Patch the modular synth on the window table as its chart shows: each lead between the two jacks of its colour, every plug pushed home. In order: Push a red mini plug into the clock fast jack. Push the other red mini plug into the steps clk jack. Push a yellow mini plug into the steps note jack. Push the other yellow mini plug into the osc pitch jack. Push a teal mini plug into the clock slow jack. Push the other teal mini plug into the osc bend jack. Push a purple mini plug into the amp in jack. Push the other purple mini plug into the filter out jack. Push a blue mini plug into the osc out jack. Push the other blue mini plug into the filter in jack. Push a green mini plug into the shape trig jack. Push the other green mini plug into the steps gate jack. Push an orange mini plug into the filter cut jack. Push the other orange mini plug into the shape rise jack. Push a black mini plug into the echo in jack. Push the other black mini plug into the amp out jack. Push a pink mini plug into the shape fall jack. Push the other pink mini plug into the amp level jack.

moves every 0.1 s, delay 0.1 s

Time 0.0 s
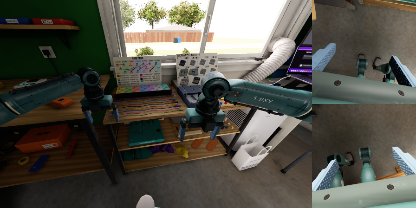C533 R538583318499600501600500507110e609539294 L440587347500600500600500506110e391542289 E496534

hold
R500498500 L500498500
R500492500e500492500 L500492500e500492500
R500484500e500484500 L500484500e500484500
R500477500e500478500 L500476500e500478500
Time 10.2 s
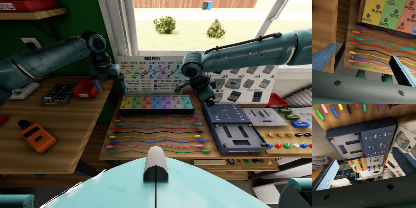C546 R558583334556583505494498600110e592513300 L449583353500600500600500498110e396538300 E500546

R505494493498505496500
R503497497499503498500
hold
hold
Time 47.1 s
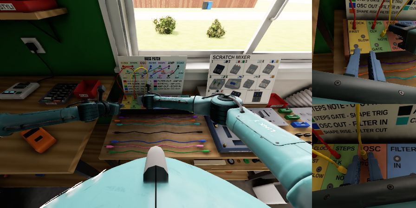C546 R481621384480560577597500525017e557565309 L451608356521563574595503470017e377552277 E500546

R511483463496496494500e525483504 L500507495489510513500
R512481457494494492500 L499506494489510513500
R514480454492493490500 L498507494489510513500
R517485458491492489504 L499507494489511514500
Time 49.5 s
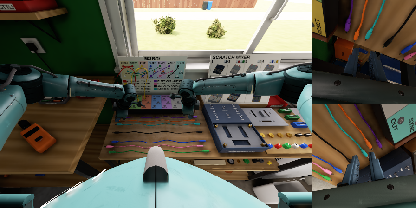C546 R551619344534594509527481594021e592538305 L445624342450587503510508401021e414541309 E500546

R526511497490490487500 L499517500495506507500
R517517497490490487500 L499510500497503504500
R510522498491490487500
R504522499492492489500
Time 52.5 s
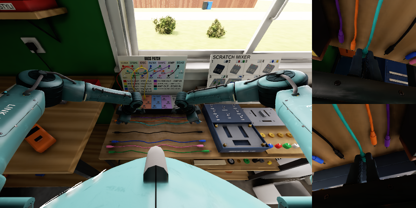C546 R562629343556583501504496600009e583545308 L445629343444583502503504400009e421546311 E500546

R495472501510510513500 L504473500510490487500
R495481501510511514500 L505480501510490487500
R495489501510511514500 L505488502510490487500
R495493501510510514500 L505493502510489487500
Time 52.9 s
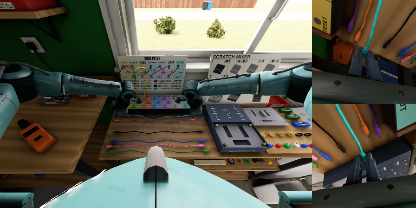C546 R560619343540591507520484597009e594536304 L447619343459591507518516403009e410538308 E500546

R496495501510510514500 L504495501510489486500
R496496501510511514500 L504496501510490486500
R495496501511511513500 L504495502511490487500
R495495502511510513500 L505495502510490487500
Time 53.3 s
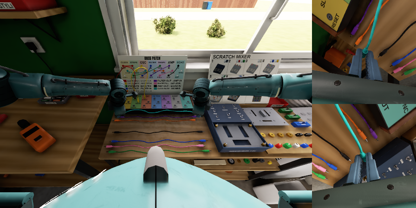C546 R558616343523596516539476589009e603536298 L449616344476596516537524410009e400537303 E500546

R495494502510510514500 L504495502510490486500e481498487
R496494502510510515500 L504494502510490486500e481499486
R496494502510510514500 L504494502511489487500
R496495501510511514500 L504494502511489487500
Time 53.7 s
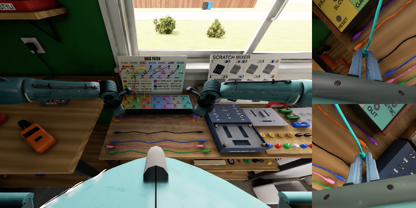C546 R556614344507596528556473578009e611537291 L451614344492596527554527421009e393538297 E500546

R495493502511511514500 L504494502511490487500
R496493502511510514500 L503493502510490486500
R496493502510510514500 L503493502510490486500
R497493502510510514500 L503493503510490487500
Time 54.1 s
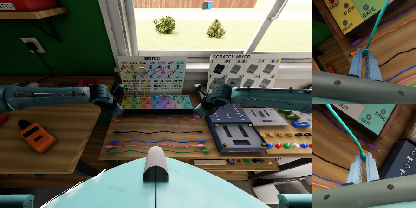C546 R554611345494590543572474564009e618540283 L452611345505591541571526434009e386540291 E500546

R497493502510511513500 L504493503511490487500
R496493502510511513500 L503493503511490487500
R490494503510509513500 L502494503510490486500
R483494504509508512500e499507500 L500495506510490486500
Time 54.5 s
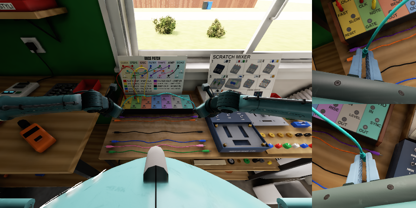C546 R553608346485581557586481548009e622543277 L454609346515582556584520449009e381543285 E500546

R469497505507507509500e487509517 L496498511511490487500
R456500507505505507500 L492501516511490487500
R448502508504504505500 L490504522510490488500
R446502508504504505500 L492505527508492489500
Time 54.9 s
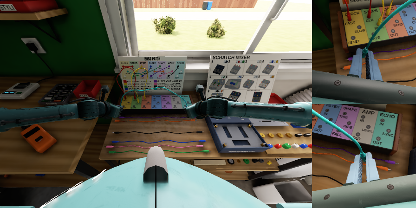C546 R538608349481573566591489539009e618548282 L452609352520569569593508464009e377549279 E500546

R445501508504504505500e458518535 L499508532506494492500
R445501509504504505500e456516532 L504511537504496495500
R445502509504504505500e454516528 L508512540
R446502508504503505500e453517523 L509511539502499499500
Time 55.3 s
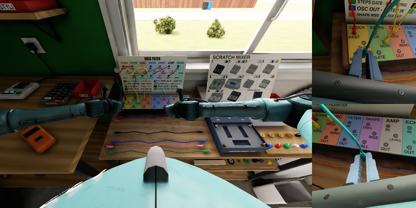C546 R516608352480568571594493533009e601555297 L452612366521561576596501472009e380554282 E500546

R449502510504503505500e454516518 L508509530
R453503515504503504500e456514514 L506506520
R464506524503503503500e462511510 L503502510500500500500
R475510532502502503500e470507507
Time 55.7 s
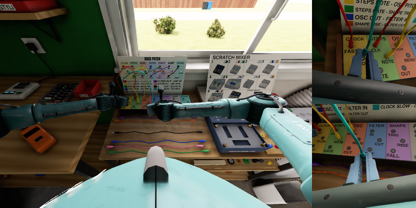C546 R495610358480563575596497528009e582562305 L456616377522560577596500473009e388557289 E500546

R484511539
R488511539501500502500
R492509532
R495507521501500501500
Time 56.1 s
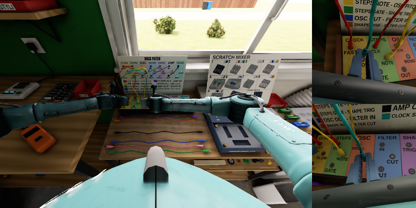C546 R488614373479561577597500526009e570564308 L456615377521560577596500473009e388557290 E500546

R499503511 L500500500
hold
hold
hold
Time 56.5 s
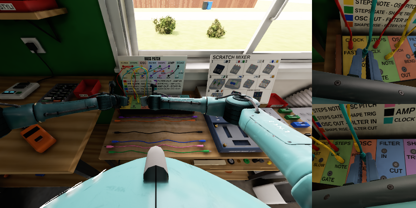C546 R487615377479560577597500526009e567565308 L455615377521560577596500473009e388557290 E500546

R500500500
hold
R500503501 L501503500
R500506501 L502507500
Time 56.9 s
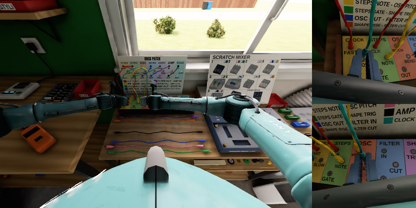C546 R487615377479560577596500526009e567565308 L456615377521560577596500473009e388557290 E500546

R500508501 L501509500
R500508500 L500508501
R500507500 L500507500
R500506500 L501506500
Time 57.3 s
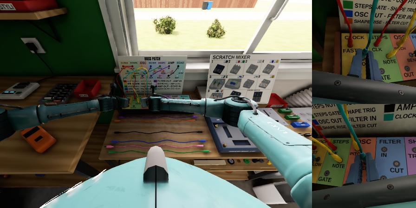C546 R487619377479560577596500526009e566567307 L456619377521560577596500473009e389559290 E500546

R500505500 L500504500
hold
hold
hold
R500507500e498499501 L500507500
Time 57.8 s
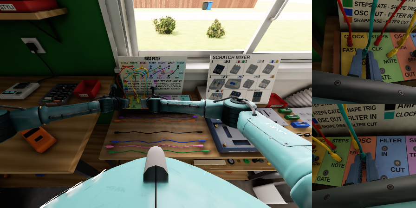C546 R487619378479560577596500526009e566568307 L456620378521560577596500473009e390560290 E500546

R500511499 L499511499e502503501
R500513499 L499514499e503504501
R500513498 L499514498e502504500
R501515498 L499516498
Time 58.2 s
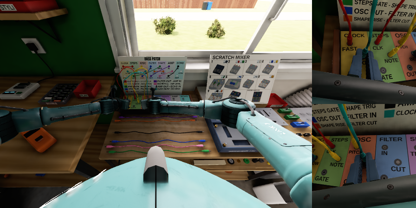C546 R487621378479558578597500526009e565568308 L456621378522559578596500473009e390561291 E500546

R501517498 L500517498
R501513499
R500512499 L499512499
R500506499 L500506499
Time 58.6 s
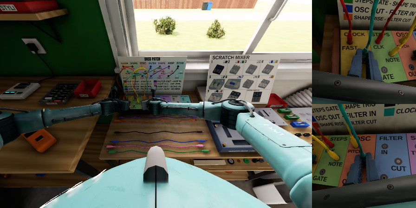C546 R487622378479558579597500526009e565569307 L456622378522558579596501473009e390562291 E500546

R500501500 L500501500
R500499500 L500500500
hold
hold
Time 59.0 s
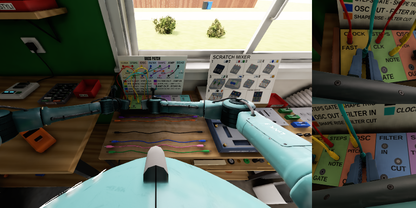C546 R487622377479560577596500526009e566568307 L456622377522560577596500473009e390561290 E500546

hold
hold
hold
R500499500500500500510 L500499500500500500510
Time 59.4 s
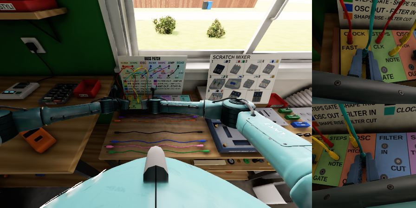C546 R487622377479560577596500526009e566568307 L456622377522560577596500473009e390561290 E500546

R500499500500500500508 L500499500500500500508
hold
hold
R501500499 L499500499
R501498496 L499498496
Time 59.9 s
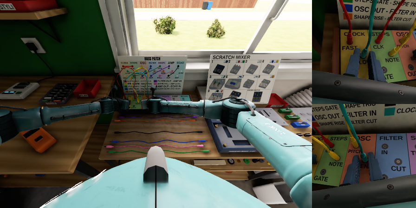C546 R487622378479560577596500526017e566568307 L456622377522560577596500473017e390561290 E500546

R502494490 L497494490
R504489483500500499500 L495489483499500501500
R507485475498498497500 L493484475498502503500
R510481466496496494500e520483503 L491481466496504505500e481477485
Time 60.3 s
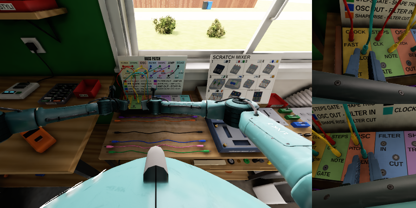C546 R488619373479560577596500526017e568568307 L455620373521561577596500473017e387559288 E500546

R512481462494494492504e520479503 L490480462494506508504
R516484465492492490500e520478502 L491484465492508510500
R520491474491491488500e519479501 L493490474490509511500
R525499485490491487500e516479501 L496498485490509512500
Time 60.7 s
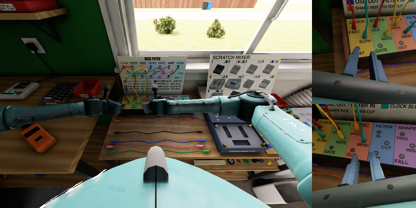C546 R493612359480568570594492534021e577560307 L451612359520568570593508465021e380550282 E500546

R527504492489491487500 L498503493490510513500
R529506497489490487500 L500506496489510513500
R530506498489490486500 L500506498489510513500
R530506498490490486500 L499506498489510513500
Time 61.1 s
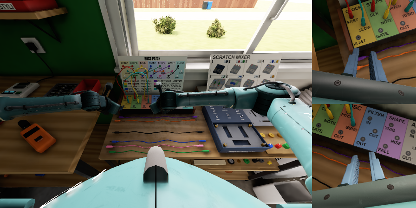C546 R504612355485581557585482549021e584552307 L449612355516581557585519451021e381543285 E500546

R530506498490490487500 L498506498490510513500
R530506498489490487500 L499505498490510513500
R530505498489490487500 L499505497489510513500
R531505498490490486500e505487499 L499505498489510513500
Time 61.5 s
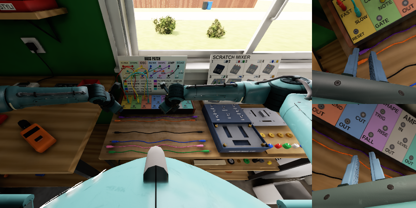C546 R516614354494590543573475564021e589547306 L449615354507590543572525436021e386540291 E500546

R531505498490490486500 L498505497490510513500
R530505498490490487500 L498505498490510513500
R531505498490490487500 L498505498490510513500
R531504498490490486500 L498504498490510513500
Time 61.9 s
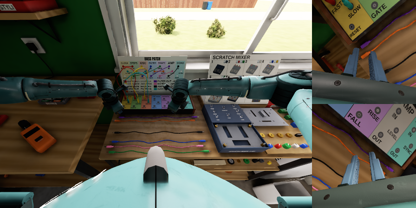C546 R529617353506595529557473577021e590543305 L448617353494595529557527422021e393537297 E500546

R531504498490490486500 L498504498490510513500
R531504498490490487500 L498504498490509513500
R531504498490491487500 L498504498490510513500
R531503499490491486500e498495501 L498503498490510514500
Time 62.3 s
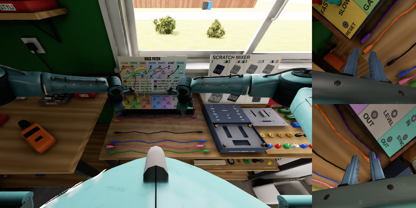C546 R542619352521596517540475588021e591542305 L447619352479596517540524412021e401536303 E500546

R531503499490490486500e495495502 L497503498490510514500e525498512
R531503499490490487500e496495502 L498503499490510513500
R528505499490490487500e495500502 L498505500490510513500
R523510501490490487500e487506506 L498511501490509513500
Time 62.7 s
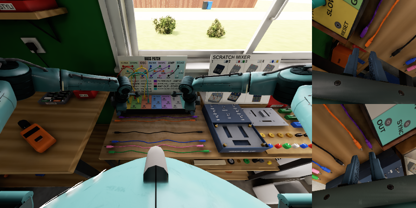C546 R555620351538592507523483596021e590540306 L446620351462592508522517404021e411536308 E500546

R517516504490490487500 L497516503490509513500
R510521507491491487500 L497521506490509512500
R505522507493492489500 L497522507492508510500
R502517505495494492500 L498518505494506508500
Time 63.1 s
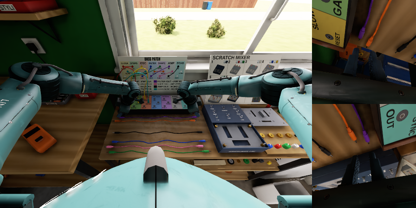C546 R562626353554584501507494600021e583544309 L445626352447584501507505400021e423542312 E500546

R501510503497496495500 L499510503497504505500
R500505501 L500504501
L500501501
hold
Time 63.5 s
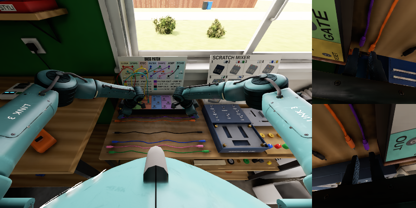C546 R563631354561580500501500600021e577549310 L445631354440580500500500400021e429547313 E500546

hold
R499503502500500500494 L500503502500501500494
R499506504 L500505504
R498507505499499500500 L500507505
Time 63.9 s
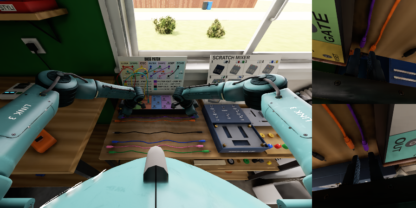C546 R563632355561580500501500600016e576549310 L445632355440580500500500400015e429547313 E500546

R499507505 L500507505500501500500
R499509503 L500509503
R500511501 L499510501
R500511500 L500511500
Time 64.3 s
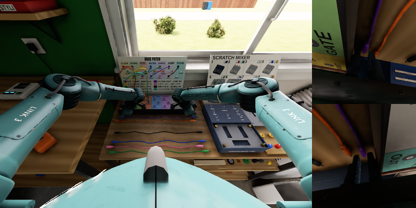C546 R562636356560580500500500600015e574552310 L445636356440580501499500400015e431550313 E500546

R500509500 L500509500
hold
hold
hold
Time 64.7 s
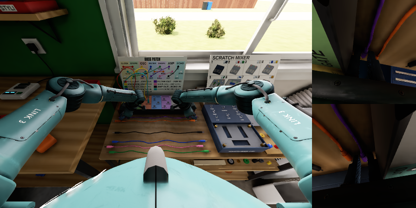C546 R562638356561579500500500600015e572554310 L445638356440580501499500400015e432552313 E500546

R500503500500499501485 L500503500499500500485
hold
L500503500500500500500
hold
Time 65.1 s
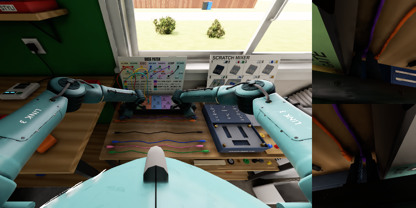C546 R562638356560580500499500600009e573554310 L445638357440580501499500400010e433552313 E500546

hold
hold
R500500500 L500499499
R500494500500501501500 L500494498500499499500
R498484497502502503500 L501484497501498498500
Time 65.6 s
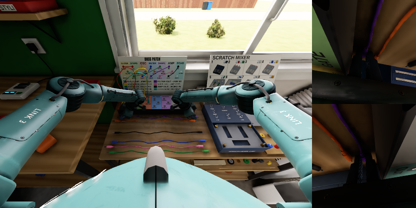C546 R562638356560580500499500600009e573553310 L445638356440580501499500400009e433552313 E500546

R497473494504504505500e519478499 L503475495503496495500
R497468490506507508500e527473496 L504468492506494492500e475470498
R497467488508509511500e534474491 L504467489509491489500
R496473489509510513500e533480489 L505472489510490487500
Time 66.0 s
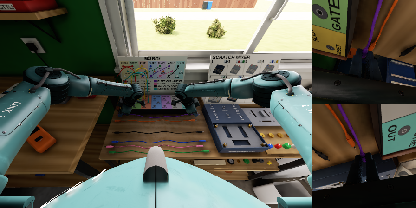C546 R561626353553585502507493600009e581545309 L446627353447585503505506400009e425544312 E500546

R495480492510511513500 L505480492510490487500
R495488495510511514500 L504488496509490487500
R495493497510511514500 L504493498510489487500
R496496498510510514500 L504495498510489487500
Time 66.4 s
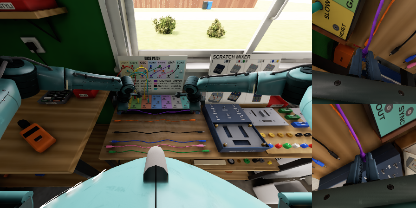C546 R559618350536593509524482595009e593538304 L448618351463592508522518404009e412535309 E500546

R496496498510510513500 L505496498510490486500
R496495498510510513500 L505495499510490486500
R495495499510510514500 L505495499510490487500
R495494499510510514500 L504495499510490487500
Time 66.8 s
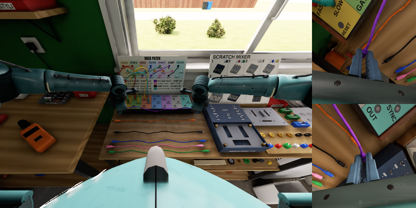C546 R557616349520596519542474587009e603538298 L450616350479596518540525412009e403535304 E500546

R496495499510511514500 L504495499510490487500
R496494499510511514500 L504494499510490487500
R496494499510510514500 L504494499510490487500e482502486
R496493499510510513500 L504494499510490487500e482502485
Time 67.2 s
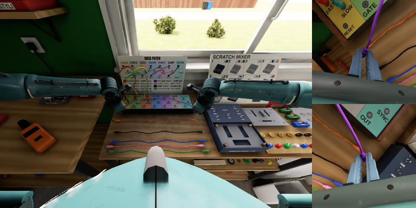C546 R556614349505595531560472575009e611540291 L451614349494595530558528423009e394536298 E500546

R496494499510510513500 L503494499511490486500e482504484
R496495499510510513500 L503494499510490487500
R496492500510510514500 L503492499510490487500
R497493499510510514500 L503493499510490487500
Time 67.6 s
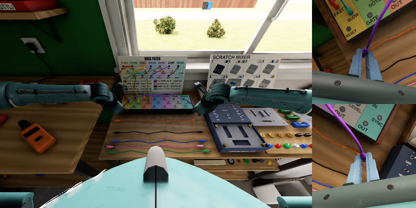C546 R554611349493589545575475561009e617542284 L453611349507590543573525437009e387538292 E500546

R497492499510511514500 L503493500511490487500
R494493500510511513500 L505494500510490487500
R491494503510510513500 L509494500510490487500
R483495508511510513500 L520497503509492489500
